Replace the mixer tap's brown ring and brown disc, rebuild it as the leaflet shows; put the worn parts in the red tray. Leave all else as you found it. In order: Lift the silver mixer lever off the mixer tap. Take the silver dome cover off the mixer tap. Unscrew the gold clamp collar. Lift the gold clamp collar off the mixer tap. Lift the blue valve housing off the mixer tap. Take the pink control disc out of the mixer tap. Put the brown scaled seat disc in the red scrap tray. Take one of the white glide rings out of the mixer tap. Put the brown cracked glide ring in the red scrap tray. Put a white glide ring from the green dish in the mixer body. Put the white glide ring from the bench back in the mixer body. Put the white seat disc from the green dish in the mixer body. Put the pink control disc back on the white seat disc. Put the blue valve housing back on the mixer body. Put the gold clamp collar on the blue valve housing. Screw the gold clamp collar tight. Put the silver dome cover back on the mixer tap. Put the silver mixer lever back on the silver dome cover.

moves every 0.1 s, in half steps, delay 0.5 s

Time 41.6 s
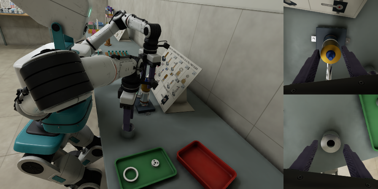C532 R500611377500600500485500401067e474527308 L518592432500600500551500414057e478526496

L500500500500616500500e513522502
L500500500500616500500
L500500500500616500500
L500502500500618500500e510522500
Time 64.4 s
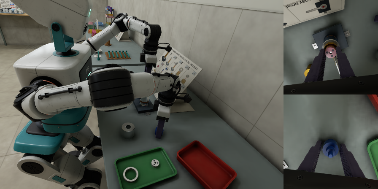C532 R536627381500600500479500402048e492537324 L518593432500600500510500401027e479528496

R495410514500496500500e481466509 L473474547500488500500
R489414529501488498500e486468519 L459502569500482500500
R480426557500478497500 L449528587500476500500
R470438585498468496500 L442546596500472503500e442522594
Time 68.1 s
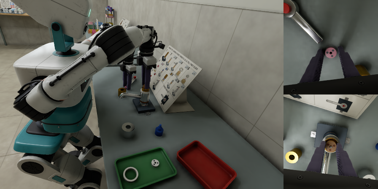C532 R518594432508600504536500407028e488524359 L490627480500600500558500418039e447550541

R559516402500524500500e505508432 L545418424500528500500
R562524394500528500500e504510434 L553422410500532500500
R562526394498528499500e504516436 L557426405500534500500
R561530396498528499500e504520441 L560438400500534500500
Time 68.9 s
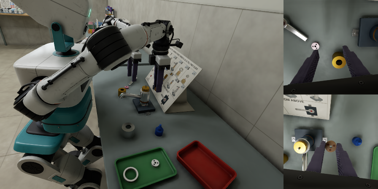C532 R532586408508600502518501402028e487523342 L499600465500600500541500409062e458534528

R564530395498528499500e508526471 L527504460
R560528398498528499500e509528477 L515504483
R561530396498528499500e512532484
R562534397498528499500e519546487
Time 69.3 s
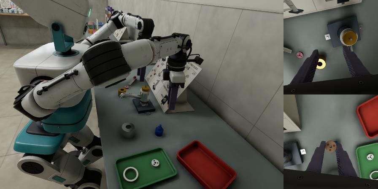C532 R546593385508600500497501400028e488528330 L512589442499600501517501401062e473526506

R559542402498528499500
R550556418498522499500
R539562439498512499500
R523552465500506497500 L500500500500502500500
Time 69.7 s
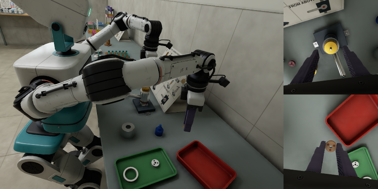C532 R559600361508600498475500403028e490534323 L518589432499600500510500401062e479526495

R511536485500502497500
R502516497 L497500500500500500500
R502504501
hold
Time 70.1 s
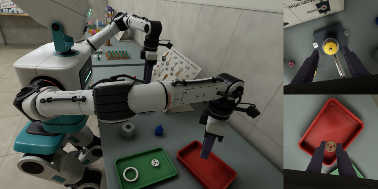C532 R572609340507600497456500410028e495545322 L518589432500600500511500401062e479527496

hold
R493506502 L500510500
R486512505 L500524500
R490524503 L500540500
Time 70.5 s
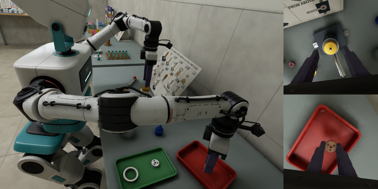C532 R575618335508600496454500411028e496550321 L518589432500600500510500400062e479527496

R496534502 L502550501e506512505
R499532502 L502544501
R500520500 L500526500
R500510500 L498512499
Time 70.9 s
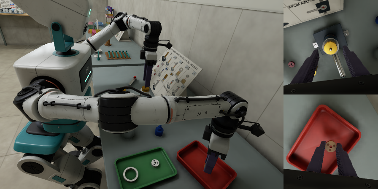C532 R574618335508600496454500411028e496550321 L518590432500600500510500401062e479527496

R500504500500500500511 L500506500500500500460
R500502500 L500502500500500500460
L500500500500500500460
hold
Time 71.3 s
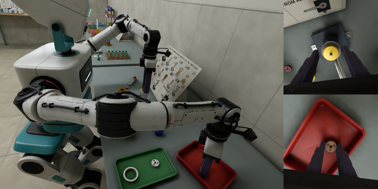C532 R573624336508600496454500411028e495552318 L518600432500600500510500401062e480530497

L500500500500500500460
L500500500500500500490
R500498500 L500496500500500500490
R500490500 L500486500500500500490
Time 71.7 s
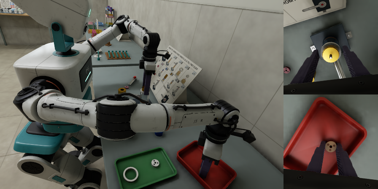C532 R573626336508600496454500411028e495552318 L518602432500600500510500401062e481530497

R500478500 L500470500
R500464500e497480508 L500446500
R500456500 L499428502
R500460500 L498432513500496500500
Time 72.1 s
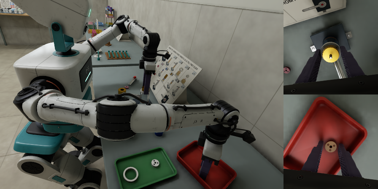C532 R573626336508600496454500411039e495552318 L518602432500600500510500401050e481530497

R499474502 L496448532500492500500
L494478560500486500500e471492543
R500496500 L489508583500480500500e466502564
L487536599502474501500e462518579
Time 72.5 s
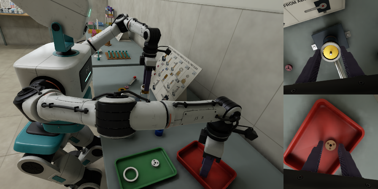C532 R573623336508600496454500411039e495550319 L518597432500600500510500401050e479528497

L487554607502472501500e460530582
R500502500 L486564604502470501500e458538581
L487570599500470500500e458542575
L487578597500470500500e456546567
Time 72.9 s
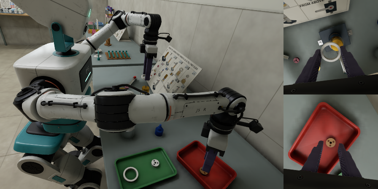C532 R573615336508600496454500411039e495548320 L517584439500600500516500401050e475525501

L487582589502470501500e459548559
L490582572502474501500e470546545
L493580554502480501500e478538534
L496562532
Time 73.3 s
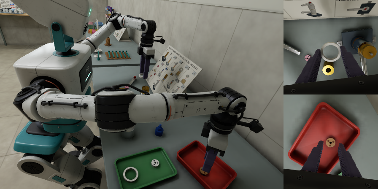C532 R573615336508600496454500411039e495548320 L514594462500600500537500407050e466531519

L498538513501496498500
L499516504
L499504502500500500500
L500500500
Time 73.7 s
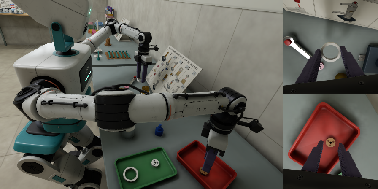C532 R573615336508600496454500411039e495548320 L512612481500600500556500417050e457542533

hold
L500500500
L500510500
L500518500
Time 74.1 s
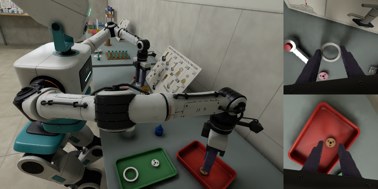C532 R573615336508600496454500411039e495548320 L511622486500600500561500420050e456546536

L500522500
L500520500
L500512500
L500506500500500500512
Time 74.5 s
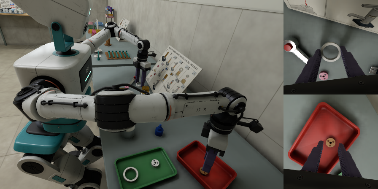C532 R573615336508600496454500411039e495548320 L511622486500600500560500420050e456546536

L500502500
hold
hold
hold
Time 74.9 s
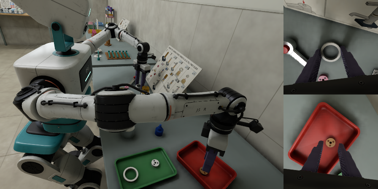C532 R573615336508600496454500411039e495548320 L511626486500600500560500420050e457548536

hold
L500498500
L500484500
L501464498
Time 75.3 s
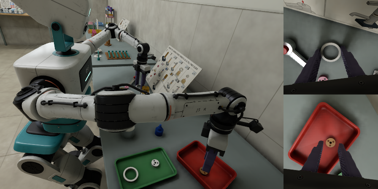C532 R573615336508600496454500411039e495547320 L511627486500600500560500420061e457548536

L501438491498504499500
L504416478500510500500e500462483
L507410446500520500500e520448463
L511416417500530500500
L513422401502534501500
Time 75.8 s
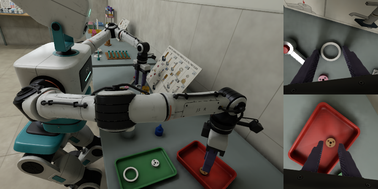C532 R573615336508600496454500411039e495548320 L511625486500600500560500420062e457548536

L514426396500534500500
L514436389500536500500e549456419
L515452385499536502500e549462409
L515472385499532502500
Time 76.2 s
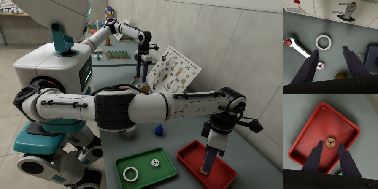C532 R573615336508600496454500411039e495548320 L512607477501600500551499414062e458540532

L514490396498526499500
L511500424498514499500
L507504456498504499500
L504504481
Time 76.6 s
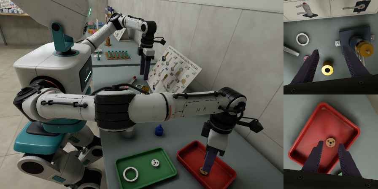C532 R573615336508600496454500411039e495548320 L515591453500600501526501403062e469530515

hold
hold
L500500500
L500502500
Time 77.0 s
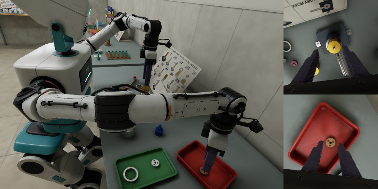C532 R573615335508600496454500411039e495548320 L518589433499600501510501401062e478527497

L500512500
L502528501e502504504
L502552501e505510506
L500570500
L500580500
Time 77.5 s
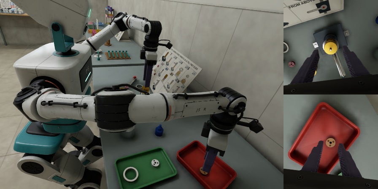C532 R573615336508600496454500411039e495548320 L518590432500600500510500401062e479527496

L500578500
L500558500
L500534500498500499460
L500516500498500499460
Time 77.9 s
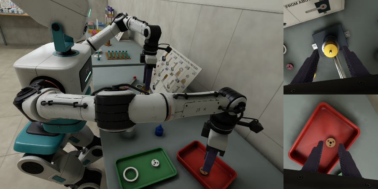C532 R573615336508600496454500411039e495548320 L518596432500600500510500401062e480528496

L499504502500500500460
L500500500
L500500500500500500460
L500500500500500500490
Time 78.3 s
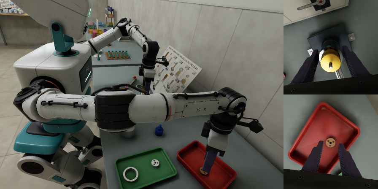C532 R573615336508600496454500411039e495548320 L518611432500600500510500401062e483534498

R499500502500500500523 L500498500500500500490
R493496512 L500484500500500500490e495488496
R483490527 L500464500e491482496
R470480552502494501500 L500438500e485476497
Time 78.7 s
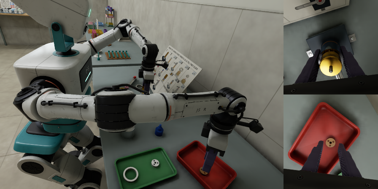C532 R573615336508600496454500411039e495548320 L518614432500600500510500401050e484535498

R456472574500488503500 L500420500e484472495
R445464593500482503500 L500408500e483470493
R440462602500476503500 L499410502e481472491
R440462607502474504500 L498420513500496500500e480474498
R440462607502472504500 L495436534500490500500
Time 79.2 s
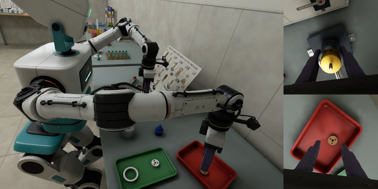C532 R572615338508600496454500411054e494546319 L518612432500600500510500401050e483533498

R438462606502472504500e499470536 L492462569500480500500
R438462606502472504500e498470543 L488488598500470503500
R438462606501474506500e501474550 L486502618500462503500
R438464606501474506500e503478557 L484504627499460502500
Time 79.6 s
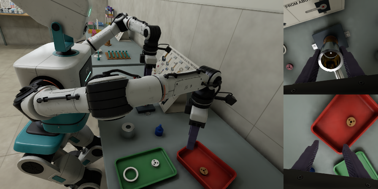C532 R560607358507600497466500406062e491539321 L518592432500600500510500401050e479527497

R441462605502472504500e501480560 L485506630499458502500
R438464606502472504500e499482566 L484506627500458503500
R437474607499474504500e499486573 L486504618502464501500
R438484606500474503500e498490578 L488504605502470501500
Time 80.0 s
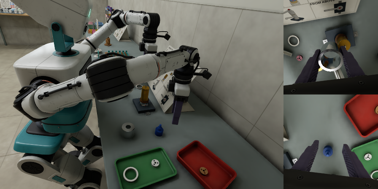C532 R547599381505600499487500401062e491532328 L516583446501600500525500403050e472525506

R443494599500480503500e497496572 L491502577502482501500
R449502587500486503500e496500566 L494500545502494501500
R464506563 L499498519
R477506538
